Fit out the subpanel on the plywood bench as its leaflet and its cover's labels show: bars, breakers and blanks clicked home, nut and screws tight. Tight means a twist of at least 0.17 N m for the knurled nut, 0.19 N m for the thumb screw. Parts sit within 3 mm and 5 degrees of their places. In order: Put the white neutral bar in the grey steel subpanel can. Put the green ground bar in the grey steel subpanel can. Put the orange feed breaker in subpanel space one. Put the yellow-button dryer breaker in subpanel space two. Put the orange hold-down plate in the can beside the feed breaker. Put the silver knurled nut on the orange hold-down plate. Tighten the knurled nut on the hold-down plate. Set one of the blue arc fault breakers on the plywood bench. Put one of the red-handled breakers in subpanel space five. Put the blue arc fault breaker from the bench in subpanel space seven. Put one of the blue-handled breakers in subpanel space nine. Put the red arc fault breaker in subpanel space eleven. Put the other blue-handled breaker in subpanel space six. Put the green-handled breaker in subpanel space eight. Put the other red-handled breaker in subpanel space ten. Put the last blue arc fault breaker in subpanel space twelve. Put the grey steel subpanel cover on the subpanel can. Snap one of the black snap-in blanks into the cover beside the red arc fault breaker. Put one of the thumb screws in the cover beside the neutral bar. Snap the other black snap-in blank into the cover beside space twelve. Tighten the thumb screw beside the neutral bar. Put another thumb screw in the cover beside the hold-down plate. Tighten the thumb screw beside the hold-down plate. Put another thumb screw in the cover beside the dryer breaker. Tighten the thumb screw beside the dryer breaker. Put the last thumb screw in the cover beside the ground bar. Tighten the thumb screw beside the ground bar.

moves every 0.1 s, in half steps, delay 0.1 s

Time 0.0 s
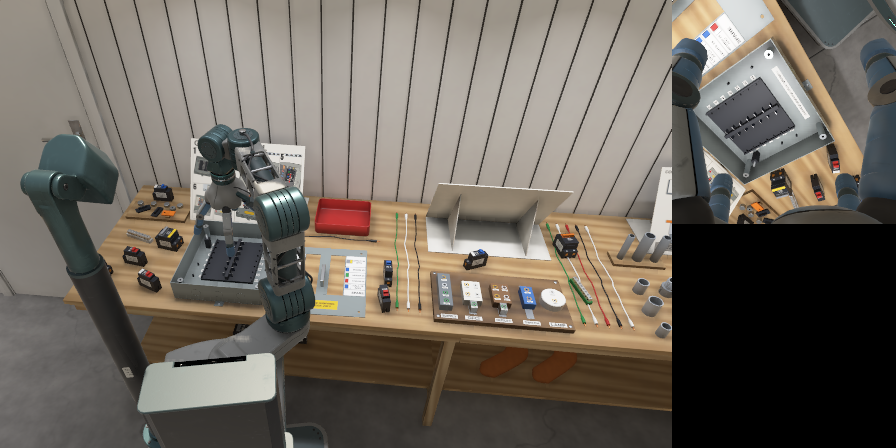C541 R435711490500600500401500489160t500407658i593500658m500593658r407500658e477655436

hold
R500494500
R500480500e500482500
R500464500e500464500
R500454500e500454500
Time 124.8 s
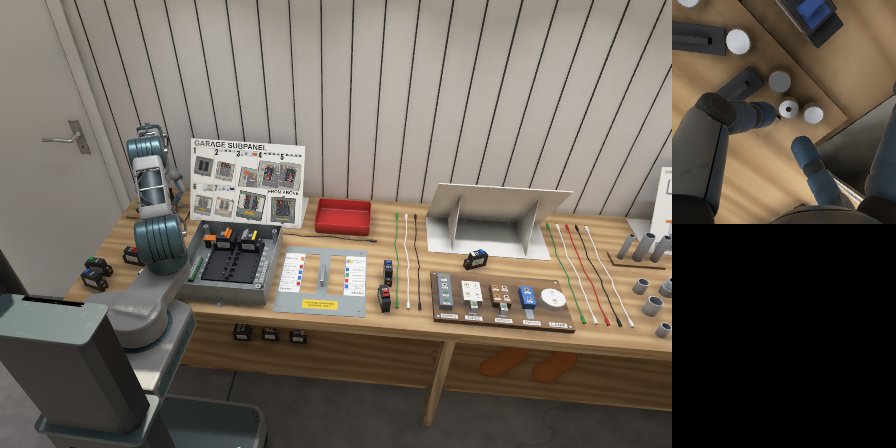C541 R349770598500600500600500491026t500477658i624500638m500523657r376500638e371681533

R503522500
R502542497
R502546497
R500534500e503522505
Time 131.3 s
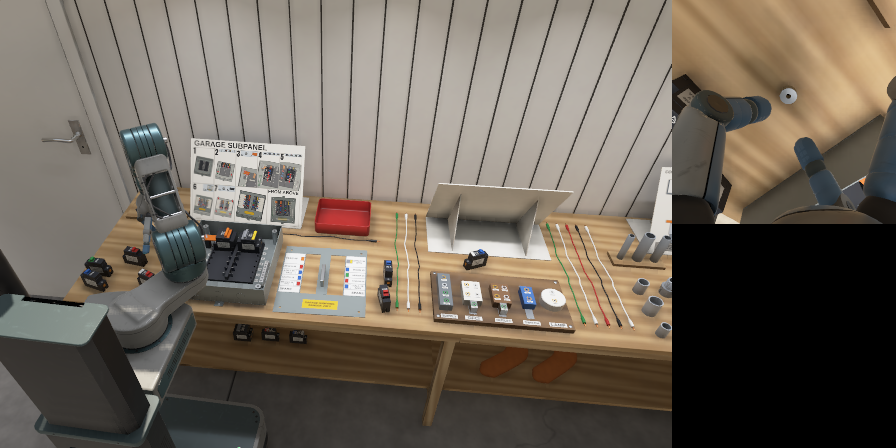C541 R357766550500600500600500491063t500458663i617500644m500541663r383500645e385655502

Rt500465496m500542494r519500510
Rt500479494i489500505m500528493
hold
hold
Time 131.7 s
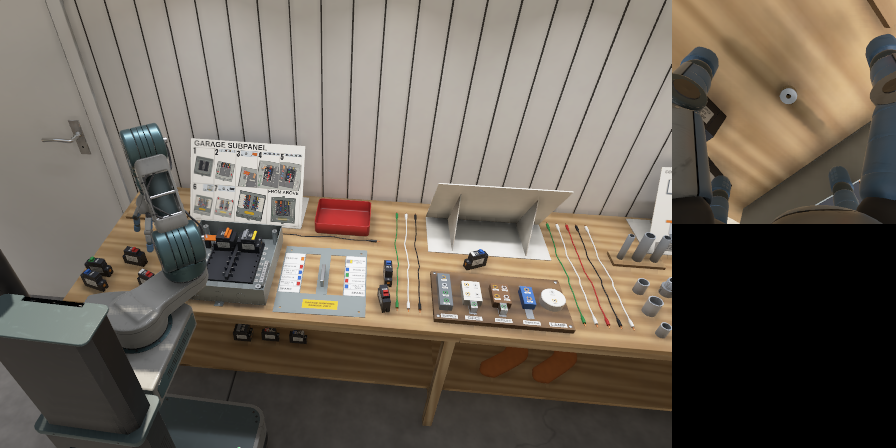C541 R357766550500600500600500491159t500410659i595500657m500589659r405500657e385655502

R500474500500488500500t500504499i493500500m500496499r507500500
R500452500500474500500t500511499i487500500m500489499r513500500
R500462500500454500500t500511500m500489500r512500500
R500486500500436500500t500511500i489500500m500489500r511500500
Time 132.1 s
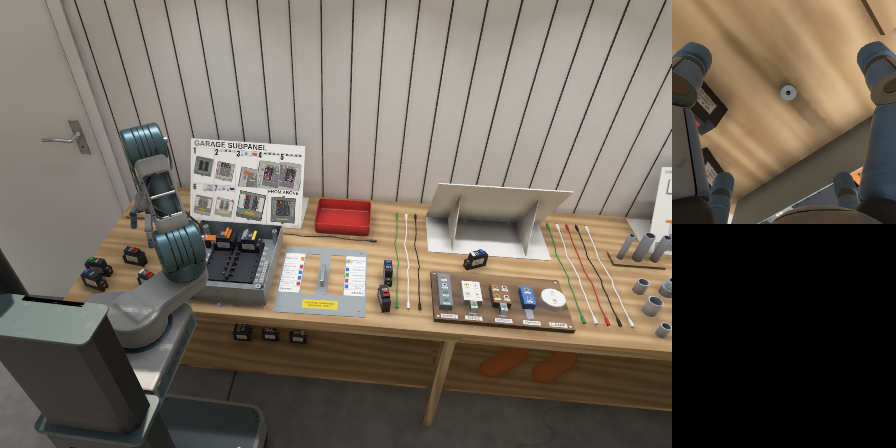C541 R357759550499600500600501505150t500416658i585500658m500585658r415500658e387653499

R500498500500428500500t500512500i489500500m500488500r511500500
R500498500500428500500t500511500i489500500m500489500r511500500
R502498501500428500500t500511500i489500500m500489500r511500500
R500498503502428501500t500511500i489500500m500489500r511500500
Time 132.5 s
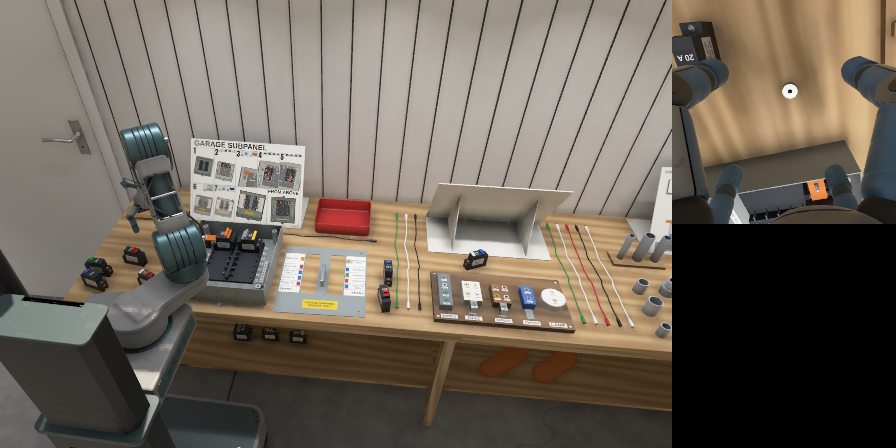C541 R357758550500600500584500554123t500429658i572500658m500572658r428500658e387653499

R502500501502426501500t500511500i489500500m500489500r511500500
R502498501500426500500t500511500i489500500m500489500r511500500
R499500502500428500500t500511500i489500500m500489500r511500500
R499500502500428500500t500512500i489500500m500488500r512500500e506508499
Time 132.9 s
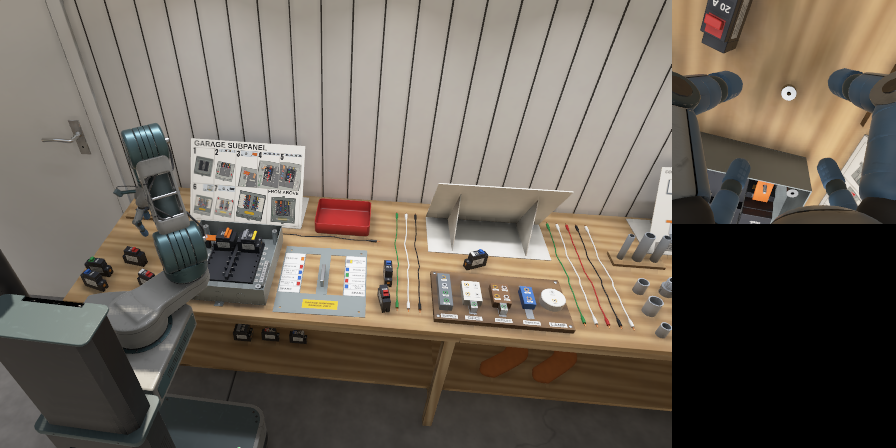C541 R357758550499600500543500590096t500443658i560500658m500559658r440500658e388654499

R502498501500426500500t500512500i488500500m500488500r512500500
R502498501500428500500t500513500i488500500m500488500r512500500
R499500502500428500500t500513500i487500500m500488500r513500500
R499500502500426500500t500513500i487500500m500487500r513500500
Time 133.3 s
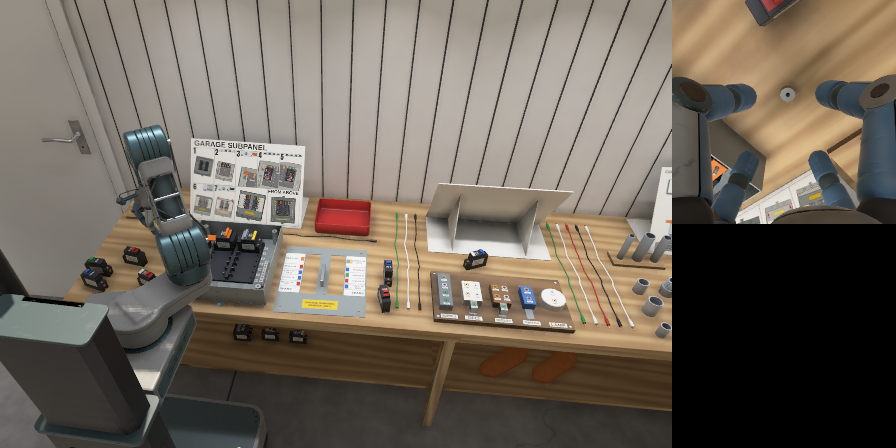C541 R357758551499600499490500600067t500459658i546500658m500545658r454500658e389655499

R500500503502426501500t500513500i487500500m500487500r513500500
R500500503502428501500t500506500i487500500m500487500r513500500
R500500503500428500500t500506500i489500500m500494500r508500500
R502500501501426498500i494500499m500494499r506500499
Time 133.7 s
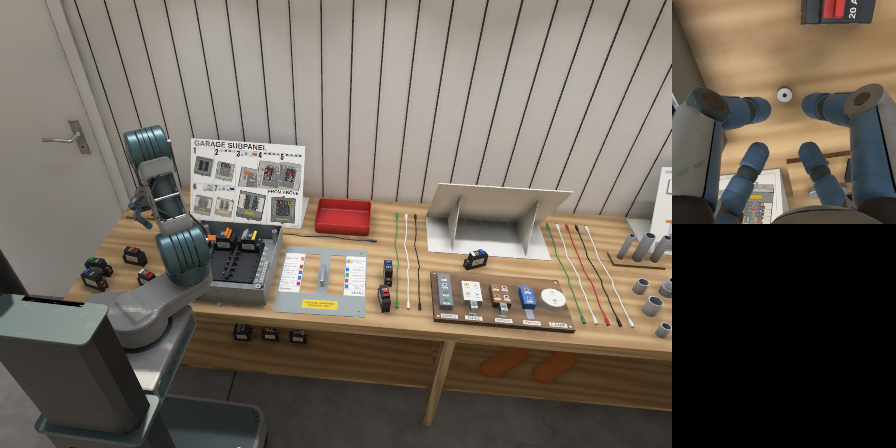C541 R357758551499600500440500580039t500472658i531500658m500530658r470500658e389655499

R502502501501426498500t500504499i497500499m500496499r504500499
R502502501500428500500t500506498i493500497m500490497r509500497
R500500503500428500500t500500499i499500500m500498500r502500500
R500500503500426500500
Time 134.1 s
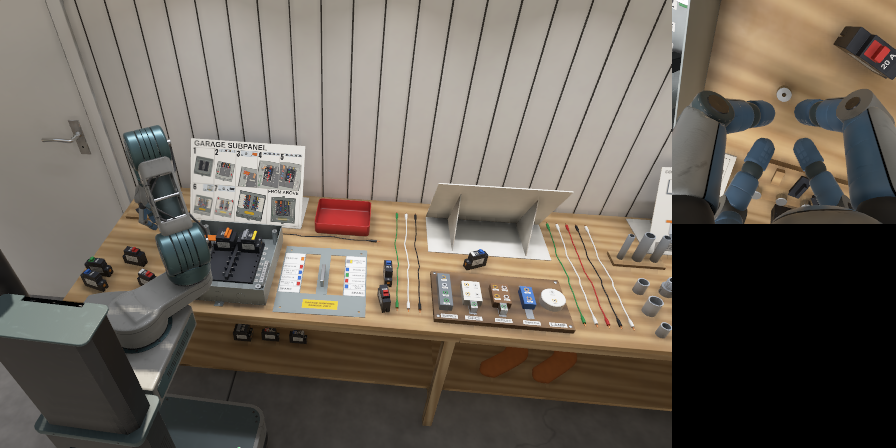C541 R357758552500600500407500537026t500478657i524500656m500523656r477500656e389655499

R500502500500426500500t500497501
R500502500500428500500i501500501
R500502500500428500500e502506497
R500500500500428500500
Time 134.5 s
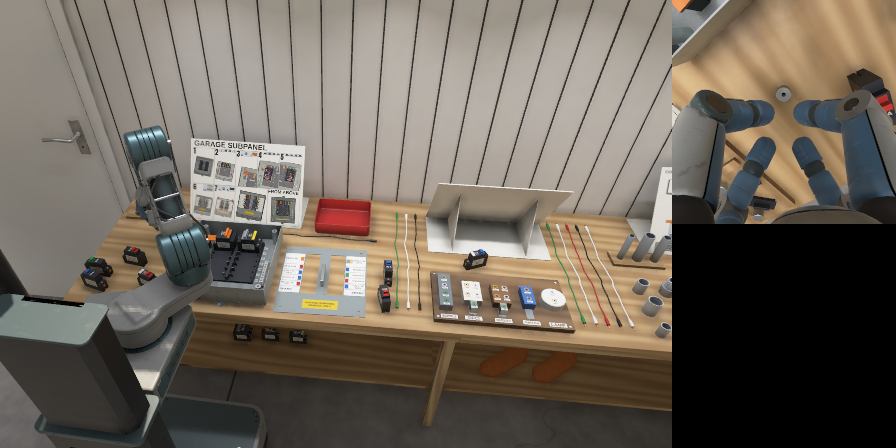C541 R357759552500600499401500483031t500475657i525500657m500525657r475500657e389656499

R500500500500428500500
R500506500500434500500
R500530500500460500500
R500552500500486500500
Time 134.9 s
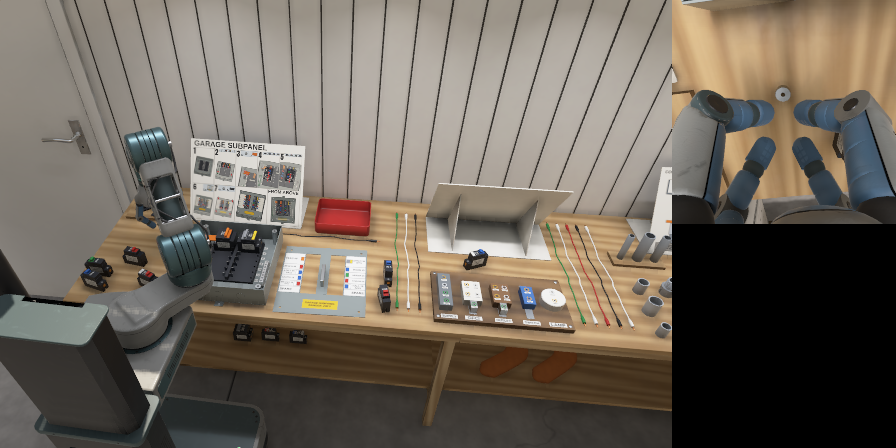C541 R357760552500600499421500438031t500475658i525500658m500525657r475500657e388658500

R500564500
R500562500
R500540500
hold
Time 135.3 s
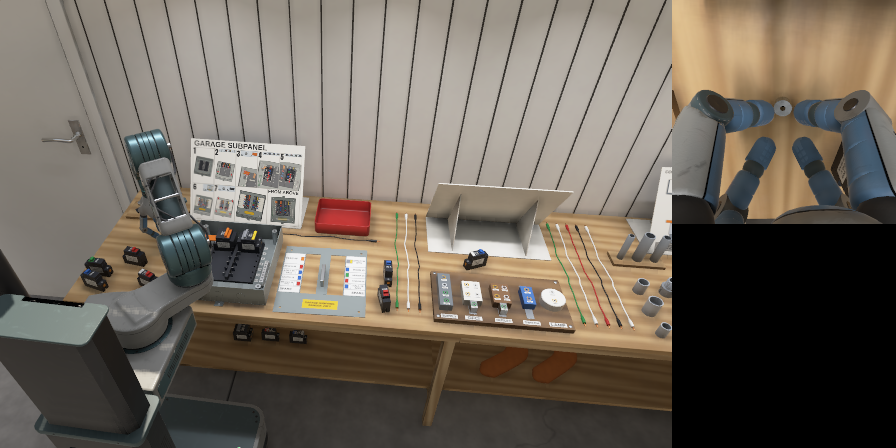C541 R357773552500600499423499436031t500475658i525500658m500525657r475500657e385662505

hold
hold
R500518500503500500500
R497534500504500501500
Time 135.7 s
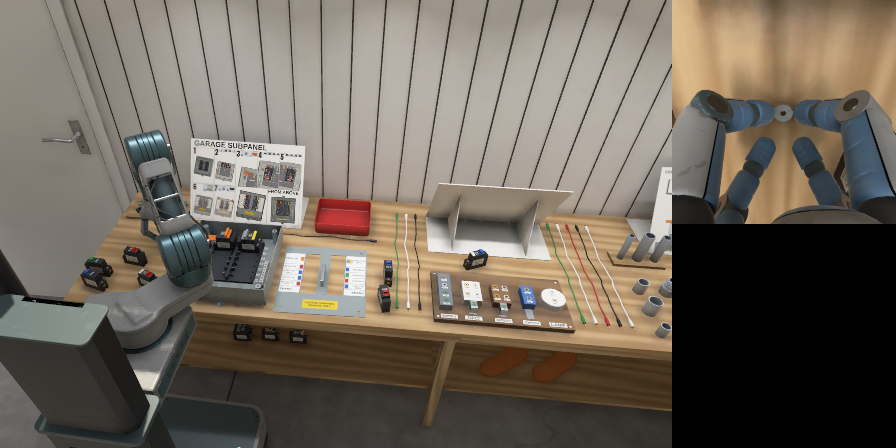C541 R357774552500600499423500436031t500475658i525500658m500525657r475500657e385662505

R497536500
R499528502
R500526500
R500522500e499516504
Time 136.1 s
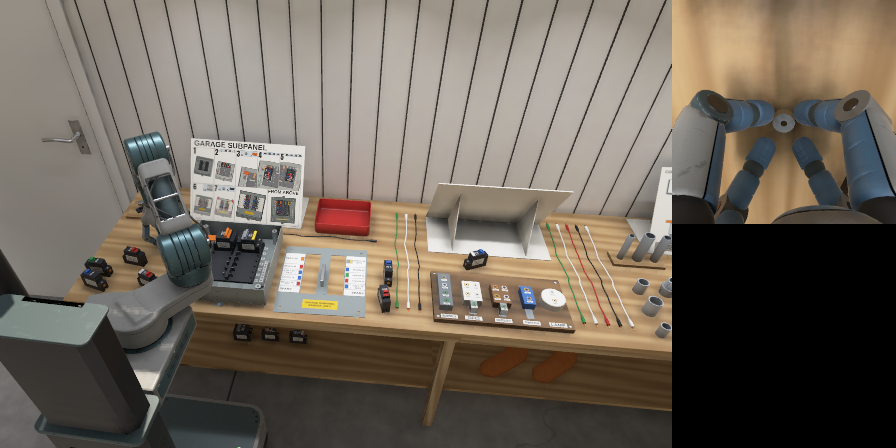C541 R357781552500600501423500436031t500475658i525500658m500525657r475500657e383665508

hold
R501504498
Rt500511500i490500500m500490500r510500500
R500502500t500504499i494500498m500495498r505500498
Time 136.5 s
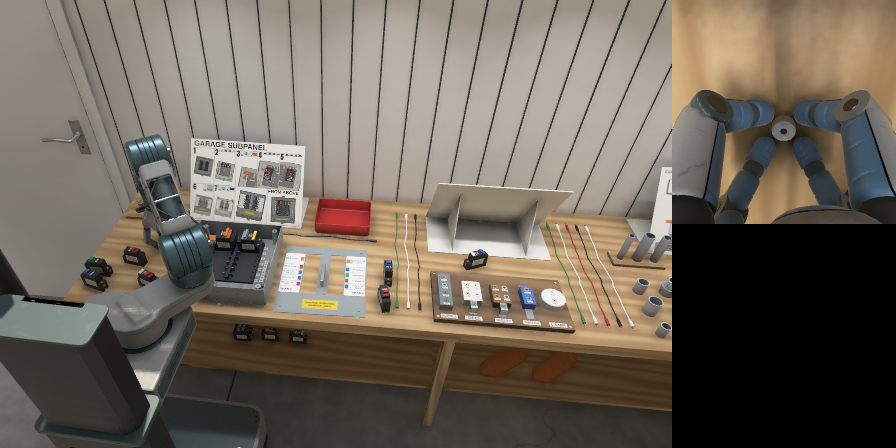C541 R357783552500600501423501436030t500475658i525500657m500525657r475500657e383667508

Rt500508497i487500495m500488495r512500495
Rt500510494i484500492m500484492r515500492
Rt500510496i487500494m500486494r514500494
Rt500508497
